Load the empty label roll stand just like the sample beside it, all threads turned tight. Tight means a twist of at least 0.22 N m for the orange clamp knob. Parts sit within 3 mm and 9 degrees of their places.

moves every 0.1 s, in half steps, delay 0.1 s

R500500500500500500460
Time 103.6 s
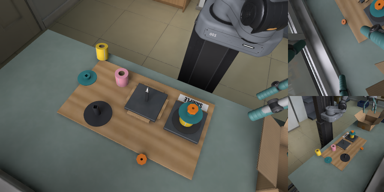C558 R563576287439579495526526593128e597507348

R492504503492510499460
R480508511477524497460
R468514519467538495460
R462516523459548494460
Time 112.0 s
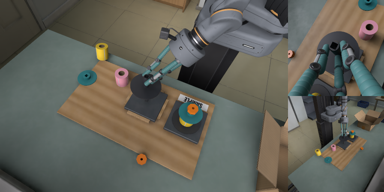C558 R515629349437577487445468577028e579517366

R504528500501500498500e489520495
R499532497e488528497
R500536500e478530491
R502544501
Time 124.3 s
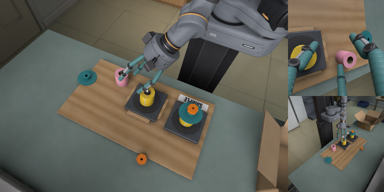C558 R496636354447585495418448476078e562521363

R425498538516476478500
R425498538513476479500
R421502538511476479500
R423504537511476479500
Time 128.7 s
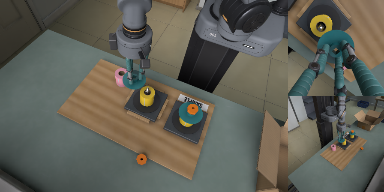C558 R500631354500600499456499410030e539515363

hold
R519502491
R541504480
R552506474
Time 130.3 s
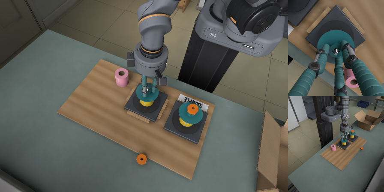C558 R513642348500600499456499410030e541518358

R500502500500500500514
hold
hold
hold
hold
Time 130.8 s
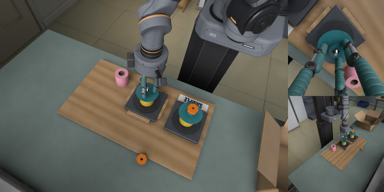C558 R513643348500600499456500410044e541518358

hold
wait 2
R499470497500498500500
R498446488500496500500
R497460455503486499500
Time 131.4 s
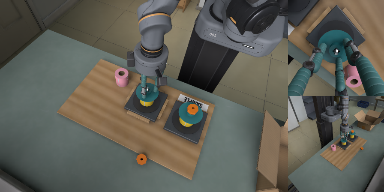C558 R513638347500600499456499410044e545515358

R493490419505474498512
R491514398506470496500
R493528395504468495500
R493534399503468497500
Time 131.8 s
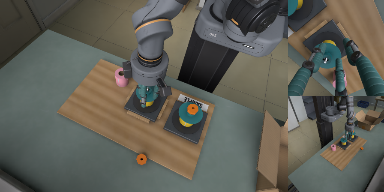C558 R511636332502600503471503404048e544518350

R493536399503470497500
R493542399502472496500
R492548401502472496500
R492554407502476496500
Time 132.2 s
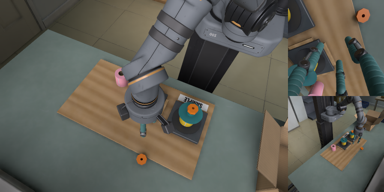C558 R509646308505600508497508400056e537535330

R493560414502482496500
R493554430499486497500
R493542449498490499500
R496522474498496499500
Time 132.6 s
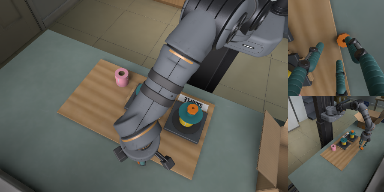C558 R508657291506599511510511401056e533551319

R497506492
hold
R498500499
R500502500500498500500
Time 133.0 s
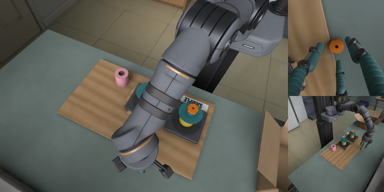C558 R508659289506599511511510401056e533553319

R500510500500492500500
R500516500498488499500
R502524501498490499500
R501528503500494500460
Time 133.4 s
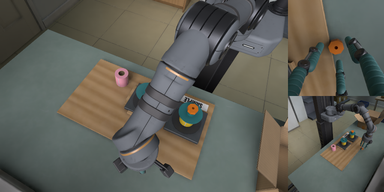C558 R508661289506599511517509402056e532555318

R502520501500498500460
R500506500499500502460
R500502500500500500460
R500502500500500500460
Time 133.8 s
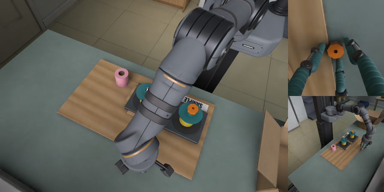C558 R508665289505599511519509402042e532556318

R500502500500500500462
hold
hold
hold
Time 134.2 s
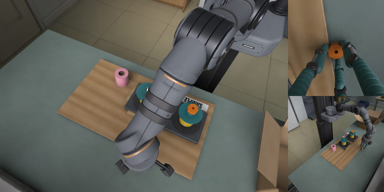C558 R508665289506599511519510402035e532556318

hold
R500474500500496500500
R500446500498494499500
R501428503498492499500
R501422509501490498500
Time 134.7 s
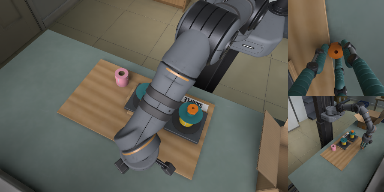C558 R508657289505599510522508403035e534548320

R502424527501484498500
R503432549498478499500
R506448574496472498500
R508464588496468498500
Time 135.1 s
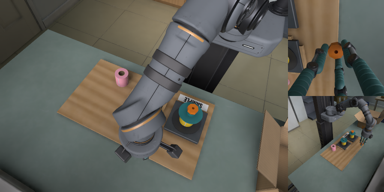C558 R508642297504600508536506407035e537533329

R508476595496468498500
R509482597496468498500
R508482599497466501500
R507482601497466501500e519458562
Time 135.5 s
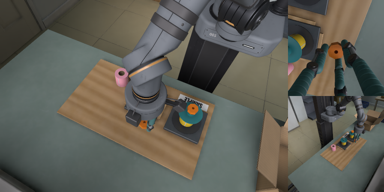C558 R510637315503600505555502417035e539522340

R507482601497466501500
R509484597497468501500
R506486589497470501500
R504490578500474500500
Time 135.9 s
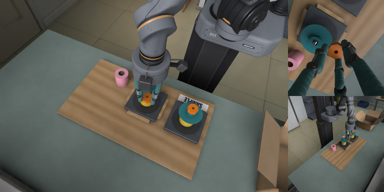C558 R513632339500600500577500436035e544512358

R502504551500484500500
R501516522500494500500
hold
R500504500
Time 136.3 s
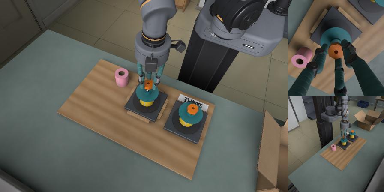C558 R513634348500600499583499444035e543511361

hold
hold
R499502497
R497502497501500498500
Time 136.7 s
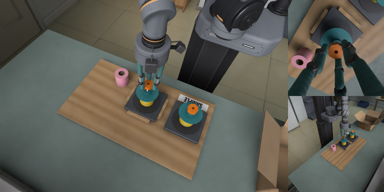C558 R513634348500600499583500444035e543511361

R498504499
R500508500
R500510500
R500508500
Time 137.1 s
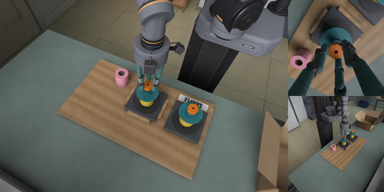C558 R513635348501600500583499444035e541512360

hold
hold
R500500500
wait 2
R500504500
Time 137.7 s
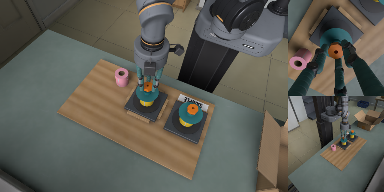C558 R513636348501600500583499444035e541512360

R500508500500506500500
R500506500500544500500
R500502500500586500500
R500502500500604500500
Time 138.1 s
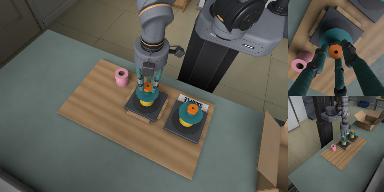C558 R513637348501600500568499427035e541513360

R500502500498608499500
R500502500498608499500
R500502500498608499500
R500502500498608499500
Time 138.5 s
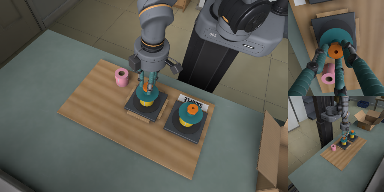C558 R513637348500600500504500400035e542514359

R500502500498610499500
R500502500498610499500
R499502502497608501500
R499502502497606501500
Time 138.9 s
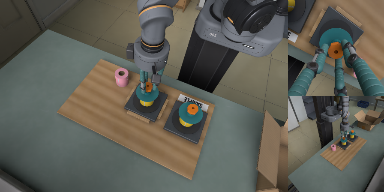C558 R513637348500600500422501437035e544515358

R500502500498606499500
R500502500498608499500
R500502500497608501500
R500502500497608501500
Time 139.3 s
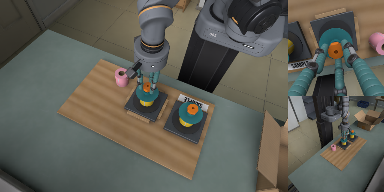C558 R513637348500600501401500514035e546516358

R500502500497608501500
R500502500497608501500
R500502500497600501500
R500502500497560501500
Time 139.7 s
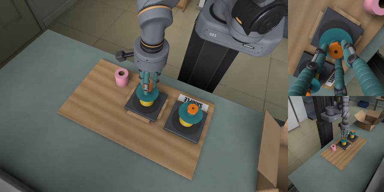C558 R513637348501600501442500581035e547517358

R500502500497522501500
hold
hold
R501502498500498500510
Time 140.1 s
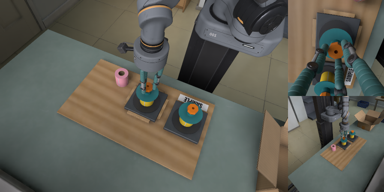C558 R513637348501600500457500590035e547517358

R501502498500488500500
R500502500499452502500
R500500500499412502500
R500498500500394500500
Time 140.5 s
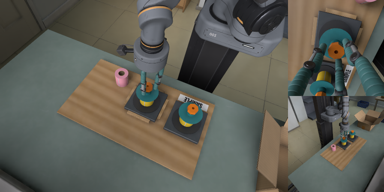C558 R513637348500600501436500577045e547517358

R500500500500392500500
R500500500500392500500
R500500500500394500500
R498500499500394500500
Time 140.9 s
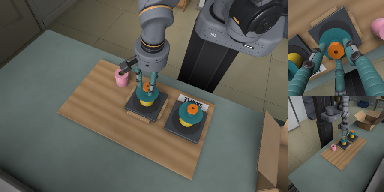C558 R513637348500600500401500515045e546516358

R500500500502392501500
R500500500502392501500
R500500500500394500500
R500500500500394500500
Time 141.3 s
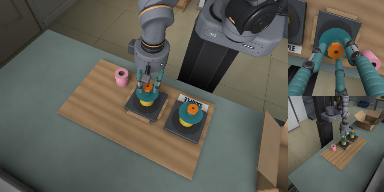C558 R513637348500600500429500430045e544514359

R500498500500392500500
R500500500500392500500
R500500500502394501500
R500500500502394501500
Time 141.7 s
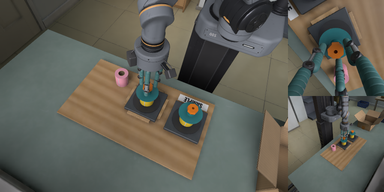C558 R513637348500600499502499400045e542513359

R500500500501392498500
R500500500501392498500
R500500500500392500500
R500500500500394500500
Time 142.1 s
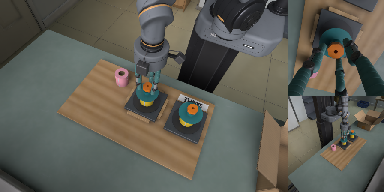C558 R513637348501600500575499434045e540512360

R500500500500394500500
R500500500500392500500e497498501
R500500500502394501500
R503500499502392501500
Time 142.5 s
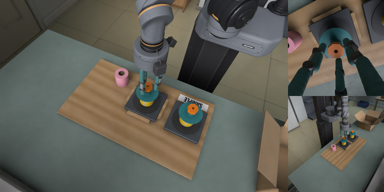C558 R513637348501600500600499509045e538512360

R500500500500392500500
R497500501500394500500
R500500500500392500500
R503500499500392500500
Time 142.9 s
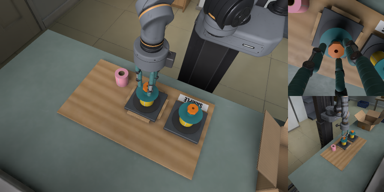C558 R513637348501600500560500580045e536511362

R500500500500402500460
R500500500500442500460
R500500500500490500460
R500500500500546500463
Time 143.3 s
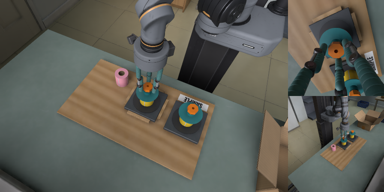C558 R513637348501600500508500600036e535511363

R500500500500588500500
R500500500498604499500
R500500500498608499500
R500500500500608500500
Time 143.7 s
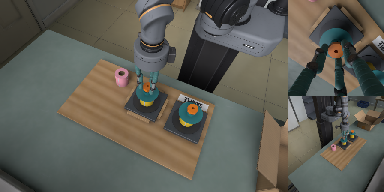C558 R513637348501600500566500575035e537511361

R500500500498608499500
R500500500498606499500
R500500500498608499500
R501500498498606499500
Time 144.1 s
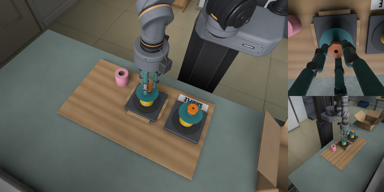C558 R513637348501600500600499502035e539512360

R501500498498606499500
R501500498498608499500
R501500498498608499500
R501500498497608501500
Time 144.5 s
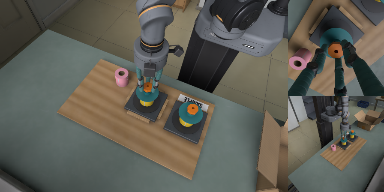C558 R513637348501600501570500428035e540513359

R501500498497608501500
R501500498497608501500
R501500498497608501500
R501500498497608501500
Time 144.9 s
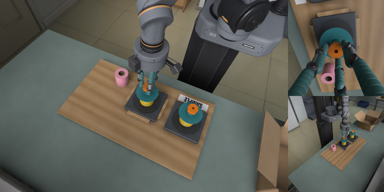C558 R513637348501600501495501400035e542514359

R499500497497606501500
R499500497497606501500
R499500497497608501500
R499500497497608501500
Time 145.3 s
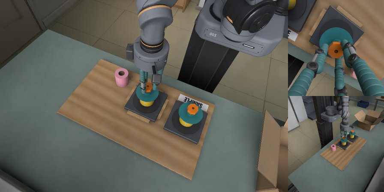C558 R513637348501600500424501435035e544515359

R499500497499606502500
R498500499499608502500
R498500499499608502500
R498500499499608502500
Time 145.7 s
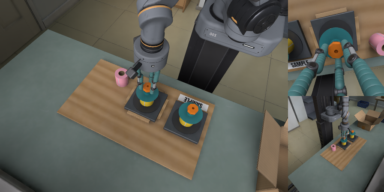C558 R513637348501600500401501512035e545516358

R498500499499606502500
R498500499499608502500
R498500499499600502500
R498500499499562502500
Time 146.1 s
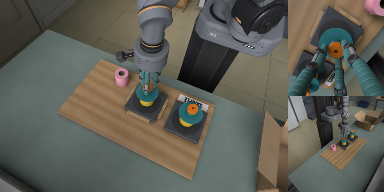C558 R513637348501600500433500574035e546517358

hold
hold
R500500500499500502500
R500500500499500502510
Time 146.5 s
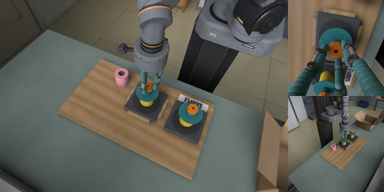C558 R513637348501600500456500590035e547517358

R500500500499498502500
R500500500499488502500
R500500500500452500500
R500500500500414500500
